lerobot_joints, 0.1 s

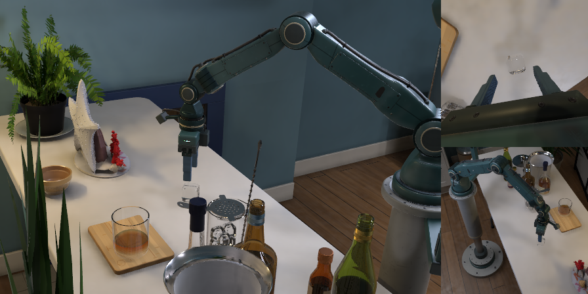R joints 7 56 75 0 49 -14, 572 -72 95, 0 0 -100, 12 -99 0, 72. Camera 173 1200 776, 22 -88 -42, -96 -26 5
{"j1.pos": 7.3, "j2.pos": 56.4, "j3.pos": 75.0, "j4.pos": -0.2, "j5.pos": 48.5, "j6.pos": -13.9, "grip.pos": 66}

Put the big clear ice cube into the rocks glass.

{"j1.pos": 7.6, "j2.pos": 56.8, "j3.pos": 75.0, "j4.pos": -0.1, "j5.pos": 48.1, "j6.pos": -14.3, "grip.pos": 66}
